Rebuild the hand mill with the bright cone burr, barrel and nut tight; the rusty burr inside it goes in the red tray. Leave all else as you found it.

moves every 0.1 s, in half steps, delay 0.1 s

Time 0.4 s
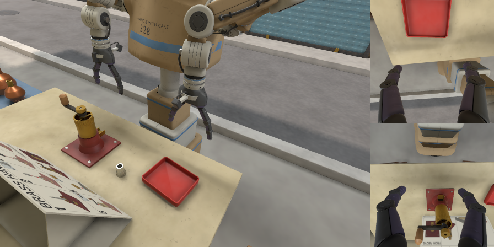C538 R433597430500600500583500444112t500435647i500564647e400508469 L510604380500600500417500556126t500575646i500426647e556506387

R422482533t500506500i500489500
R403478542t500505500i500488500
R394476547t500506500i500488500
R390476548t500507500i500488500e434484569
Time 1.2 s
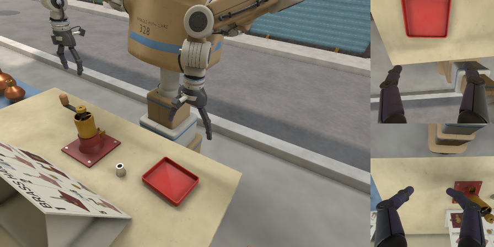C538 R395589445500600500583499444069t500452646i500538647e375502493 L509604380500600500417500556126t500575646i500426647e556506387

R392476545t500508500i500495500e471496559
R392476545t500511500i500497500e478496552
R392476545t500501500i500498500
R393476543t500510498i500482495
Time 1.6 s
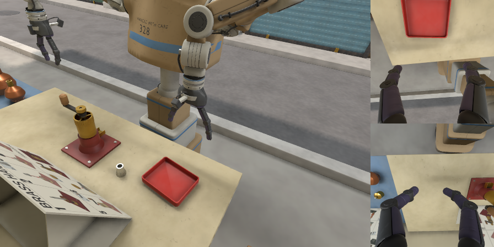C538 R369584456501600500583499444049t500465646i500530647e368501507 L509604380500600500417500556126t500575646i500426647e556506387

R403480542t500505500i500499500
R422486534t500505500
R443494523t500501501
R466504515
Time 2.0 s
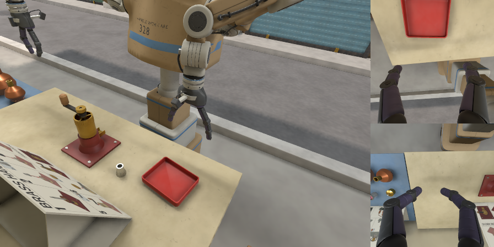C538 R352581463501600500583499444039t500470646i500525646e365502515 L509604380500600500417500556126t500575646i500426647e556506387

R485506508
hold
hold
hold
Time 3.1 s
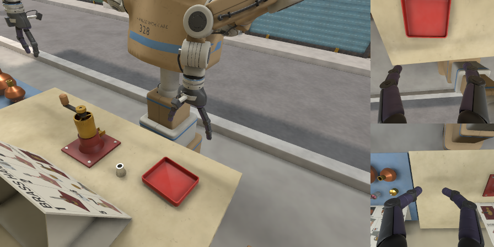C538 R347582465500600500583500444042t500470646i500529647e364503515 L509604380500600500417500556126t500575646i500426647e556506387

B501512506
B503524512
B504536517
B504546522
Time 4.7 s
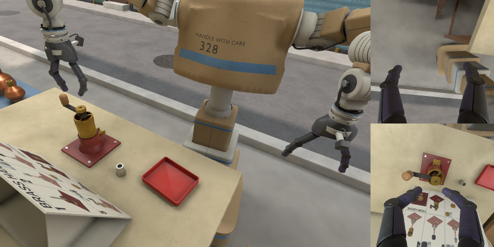C538 R419582391500600500594501466042t500470646i500529647e423503445 L597604349500600500406500534126t500575646i500426647e640506367

hold
hold
hold
hold
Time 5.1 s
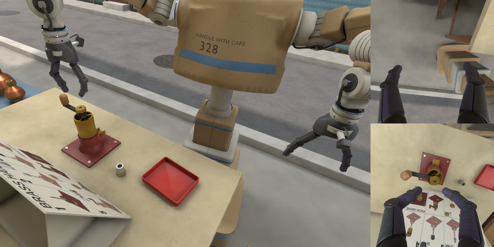C538 R419582391500600500594500466042t500470646i500529647e424503444 L597603349500600500406500534126t500575646i500426647e642506367

hold
hold
hold
E492499
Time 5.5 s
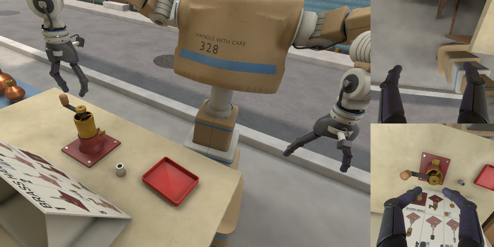C538 R419582391500600500594500466042t500470646i500529647e424503444 L598604349500600500406500534126t500575646i500426647e641506367

E470497
E439493
E405489
E376486
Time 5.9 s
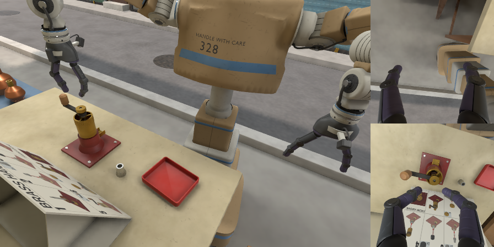C538 R419582391500600500594500466042t500470646i500529647e424503444 L597604349500600500406500534126t500575646i500426647e641506367

E357484
E348482
E351483
E367485
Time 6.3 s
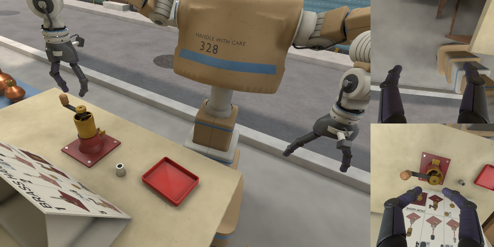C538 R419582391500600500594500466042t500470646i500529647e424503444 L597604349500600500406500534126t500575646i500426647e641506367

E393488
E427491
hold
hold
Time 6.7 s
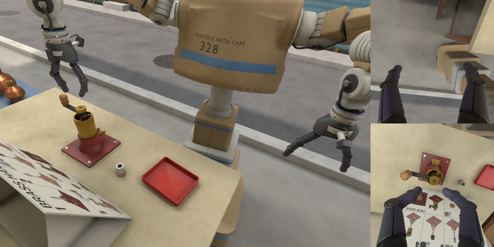C538 R419582391500600500594500466042t500470646i500529647e424503444 L597604349500600500406500534126t500575646i500426647e641506367

hold
hold
hold
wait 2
R503504504500530500500e503502495
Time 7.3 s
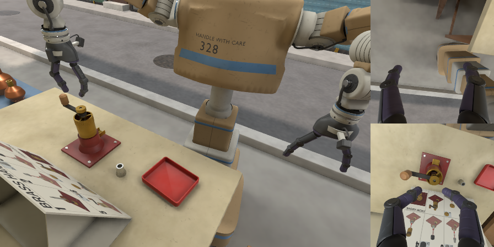C538 R419582391500600500594500466042t500470646i500529647e424503444 L597604349500600500406500534126t500575646i500426647e641506367

R503510504500562500500
R505516503500588500500e495512496
R505520503498602499500e491518496
R505522504500608500500e493516496
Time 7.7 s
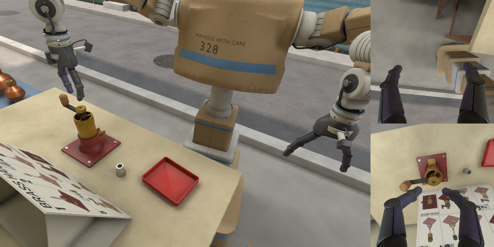C538 R420584391500600500574500433042t500470646i500529647e423504444 L597604349500600500406500534126t500575646i500426647e641506367

R505522504500610500500e495514496
R505522504500608500500e495514496
R505522504500608500500
R504522502500608500500
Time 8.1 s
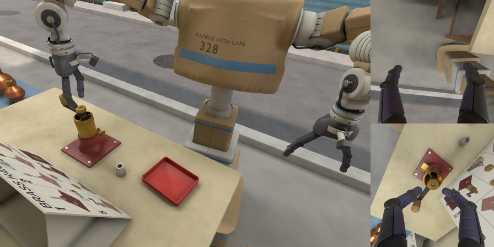C538 R421590391500600500505500400042t500470646i500529647e422507444 L597604349500600500406500534126t500575646i500426647e641506367

R504522502498606499500
R501520503498596499500
R500516504500578500500
R501512503500548500500
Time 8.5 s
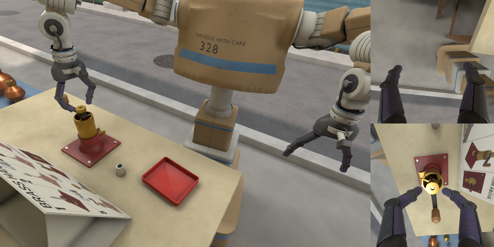C538 R421594391501600500436500423042t500470646i500529647e419513444 L597604349500600500406500534126t500575646i500426647e641506367

R504508502
hold
R501500503
hold
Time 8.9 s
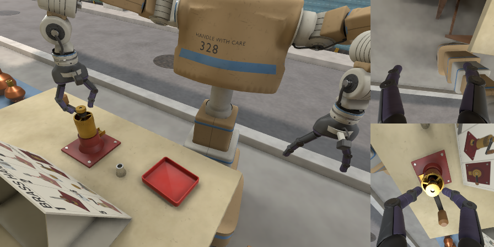C538 R421597391501600500421500438042t500470646i500529647e419515443 L597604349500600500406500534126t500575646i500426647e641506367

hold
hold
R502500501t500512500i500488500
R503504499
R501504498499498502500t500503499i500494499
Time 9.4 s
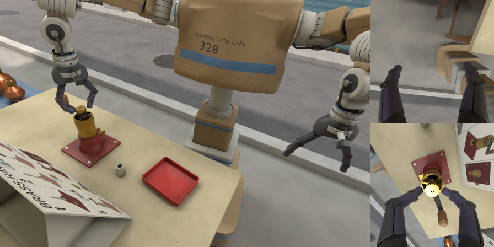C538 R421597391501600500422500438032t500476646i500524647e419515443 L597604349500600500406500534126t500575646i500426647e641506367

Rt500514494i500479491
Rt500524489i500467483
R501498503500496500500t500533483i500458474
R504496502500482500500t500535481i500456471e507490495
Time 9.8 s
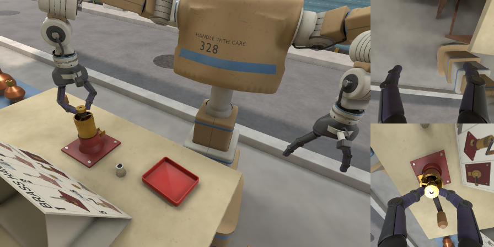C538 R421598391500600500422500437023t500479645i500518645e419515443 L597604349500600500406500534126t500575646i500426647e641506367

R502496501500462500500t500536480i500455470
R503494499500428500500t500534481
R503496499500398500500
R504496500500384500500
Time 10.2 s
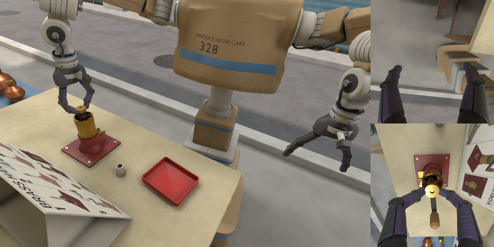C538 R420598391500600500443500418022t500480645i500518645e419514443 L597604349500600500406500534126t500575646i500426647e641506367

R504494502500380500500e510482494
R504496502500380500500
R505496503500380500500
R505496504500380500500
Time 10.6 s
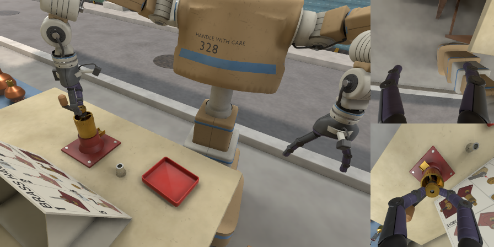C538 R420598391500600500534500406021t500481645i500519645e421511443 L597604349500600500406500534126t500575646i500426647e641506367

R505496504500380500500
R505494504500380500500e504502493
R502496505502378501500
R501496507502378501500e503502495
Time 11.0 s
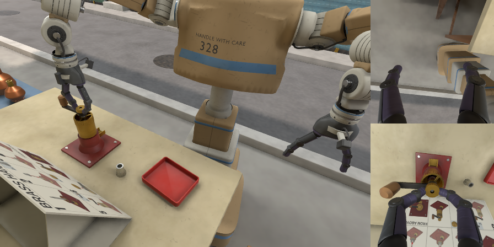C538 R421598390500600499594500465022t500481644i500519645e421509443 L597604349500600500406500534126t500575646i500426647e641506367

R501496507502382501500
R499496506500380500500e503502495
R499496506500382500500
R496496507499380502500e503500495
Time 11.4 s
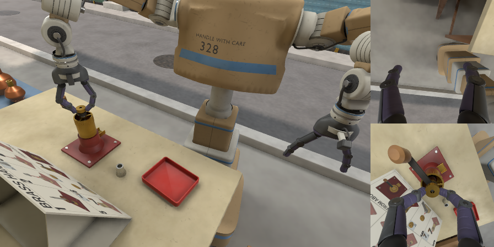C538 R421598390501600500587500549022t500481644i500519645e421509443 L598604349500600500406500534126t500575646i500426647e642506367

R497496505499384502500t500532482e500504496
R496496505499382502500
R496496505499380502500e501506494
R496496505499382502500
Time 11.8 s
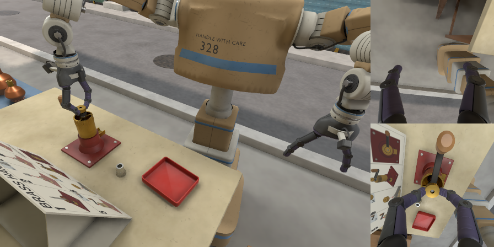C538 R422598391500600500520500598022t500481644i500519645e421509443 L598604349500600500406500534126t500575646i500426647e641506367

R495496502500380500500e501504494
R495496502500380500500
R495496502499380502500e503500495
R496496500499382502500
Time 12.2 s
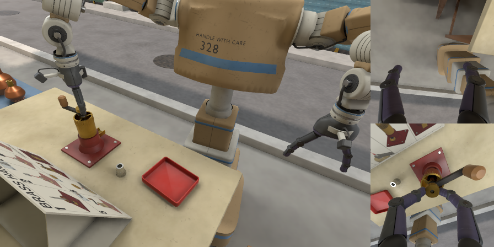C538 R422598391501600501447500585022t500481644i500519645e421509442 L598604349500600500406500534126t500575646i500426647e641506367

R496496500497380501500
R496496498498380499500e501502498
R496496498500388500500
R499496497500426500500
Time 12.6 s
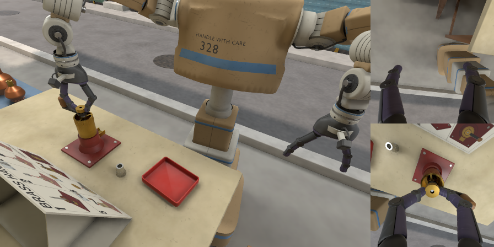C538 R421598392500600500400500506022t500480644i500519645e422509443 L598604349500600500406500534126t500575646i500426647e641506367

hold
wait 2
R501494498t500518493i500474489
Rt500501500i500499500
R501494498497510501500t500498500i500502500
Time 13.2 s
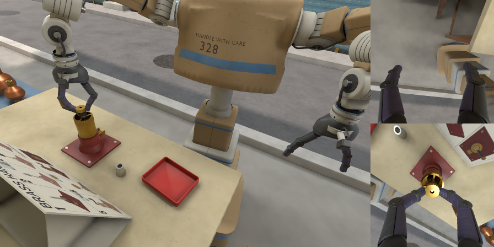C538 R421598392500600501401500484022t500480645i500519645e422508442 L597604349500600500406500534126t500575646i500426647e641506367

R501494498497526501500t500497500i500503500
R501496498500562500500t500499499
R502496501500598500500
R501496503500618500500
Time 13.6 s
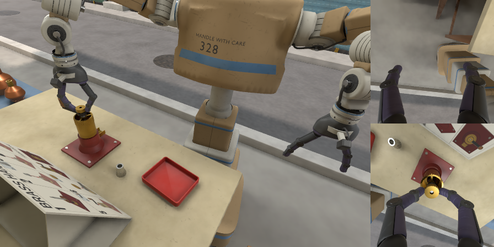C538 R421597391500600500401500515029t500477645i500522646e421509442 L597604349500600500406500534126t500575646i500426647e641506367

R500496504500624500500
R500498504500620500500
R503498504500620500500i500501500e500506496
R501498503500622500500
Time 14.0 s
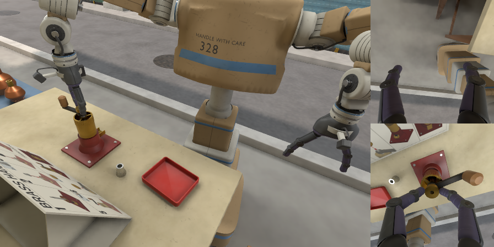C538 R421597391500600500439500579029t500477644i500522646e420513443 L597604349500600500406500534126t500575646i500426647e641506367

R502496501499622502500e501506494
R501498503500624500500t500499501i500501500e504500493
R501498503500620500500i500502500
R501496503500622500500t500498501e505496494
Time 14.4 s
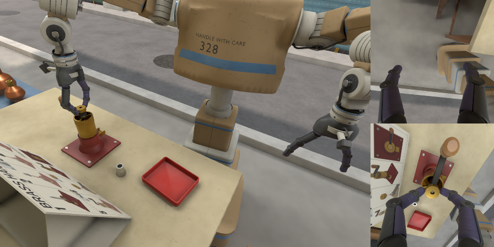C538 R421597391500600500533500594031t500476645i500523646e420513443 L597604349500600500406500534126t500575646i500426647e641506367

R503498504500620500500i500501501
R504496502500622500500i500501501e503502495
R501498503500624500500e503498493
R501498503500620500500
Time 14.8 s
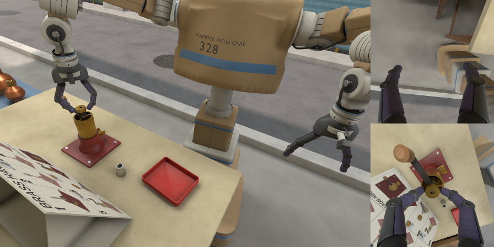C538 R421597391500600500594500534034t500475646i500525647e419513443 L597604349500600500406500534126t500575646i500426647e641506367

R501498503500620500500e504496495
R501498503500620500500
R502496501500622500500e505496494
R501498503500622500500
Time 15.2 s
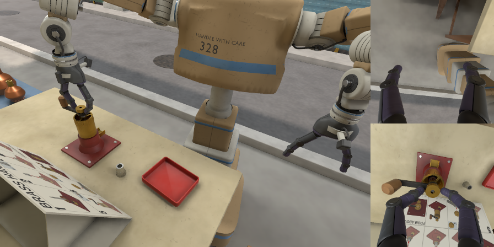C538 R421597391500600500587500450034t500475646i500525647e420513443 L597604349500600500406500534126t500575646i500426647e641506367

R501496503500622500500e500506496
R501498503500622500500e502500496
R501498503500620500500
R501496503500622500500e504496495
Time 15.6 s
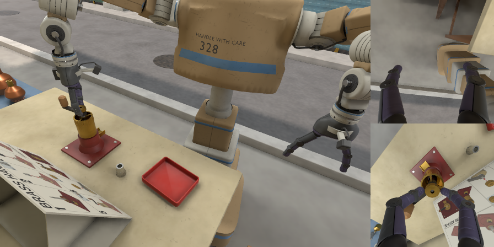C538 R421597391500600500517500401034t500475646i500525647e420513443 L597604349500600500406500534126t500575646i500426647e641506367

R501498503500620500500
R504496502499620502500e502502496
R503498504499612502500
R501496503500572500500
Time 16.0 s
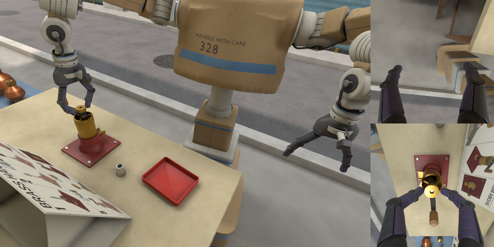C538 R421597391499600500435500424034t500475646i500525647e420513443 L597604349500600500406500534126t500575646i500426647e641506367

R501498503498528499500
hold
R501498503500500500500
hold
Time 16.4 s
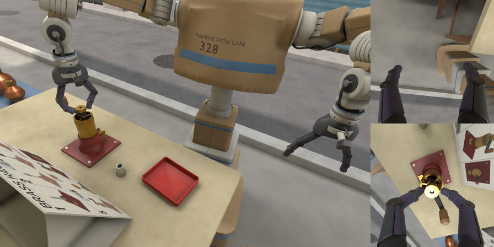C538 R421598391500600500420500440034t500475646i500525647e419514443 L597604349500600500406500534126t500575646i500426647e641506367

hold
Rt500504501i500494500
hold
Rt500504500
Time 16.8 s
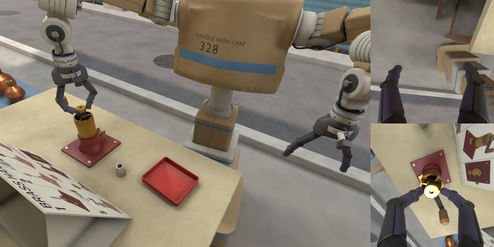C538 R421598391500600500420500440031t500476646i500523647e419514443 L597604349500600500406500534126t500575646i500426647e641506367

Rt500502499i500498499
Rt500506498i500493497
Rt500511496i500484494
Rt500516494i500478491
Rt500516494
R502496501500492500500
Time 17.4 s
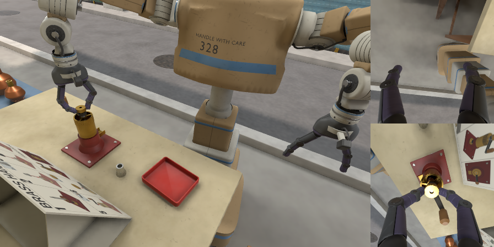C538 R421598391500600500420500440023t500478646i500518646e419515443 L597604349500600500406500534126t500575646i500426647e641506367

R502496501500450500500i500480492
R504494502500404500500
R504494502500382500500e509484495
R503496504500378500500
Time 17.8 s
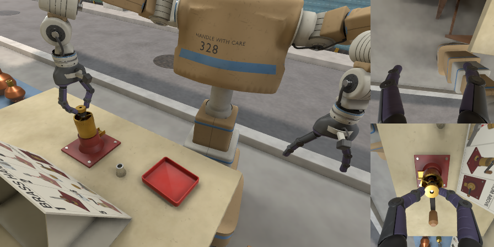C538 R421598391500600500445500416023t500479646i500519646e419514443 L597604349500600500406500534126t500575646i500426647e641506367

R501494503500378500500
R501494503500376500500e512480495
R501496503500376500500
R501496503500378500500e505496494
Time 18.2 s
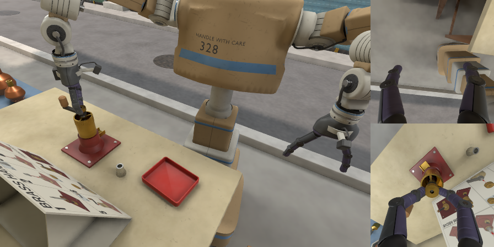C538 R421597391500600500541500409023t500479646i500519646e421510443 L597604349500600500406500534126t500575646i500426647e641506367

R501496503500376500500
R501496503500374500500e503502495
R501496503500376500500
R500496504500378500500e503500495
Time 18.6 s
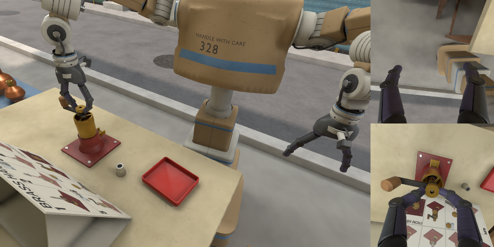C538 R421597391500600500597500475023t500479646i500519646e421509443 L598604349500600500406500534126t500575646i500426647e641506367

R500496504499378502500
R499496502499376502500e500504496
R499496502499374502500
R499496502500378500500e503502495
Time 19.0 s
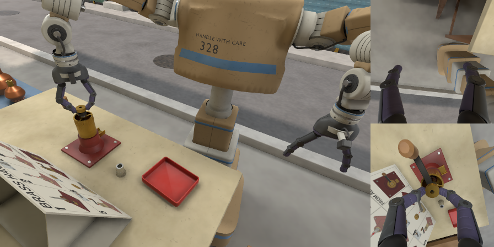C538 R421597391500600500580500560023t500480645i500520646e421509443 L598604349500600500406500534126t500575646i500426647e641506367

R499496502500378500500
R499496502500376500500e503502495
R499494502499374502500
R499496502499378502500t500514495i500478491e502500496
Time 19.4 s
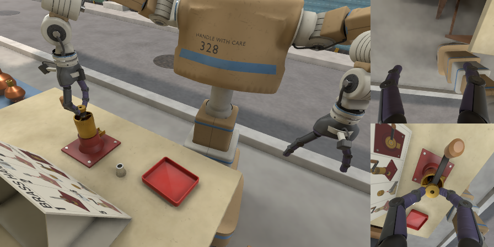C538 R421597391500600500504500600023t500480645i500520646e422509443 L598604349500600500406500534126t500575646i500426647e641506367

R499496502500376500500e500504496
R499496502500378500500
R499496502498376499500e502502496
R500496500498376499500
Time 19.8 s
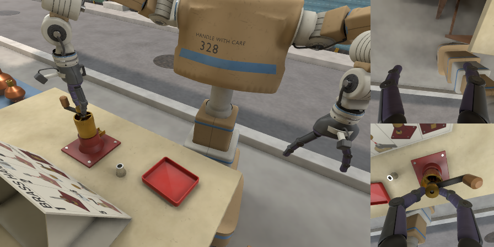C538 R421597391500600501425499567023t500479646i500519646e422509442 L598604349500600500406500534126t500575646i500426647e641506367

R500496500500376500500
R500494500500386500500e503500495
R502496501500426500500
R502496501498472499500
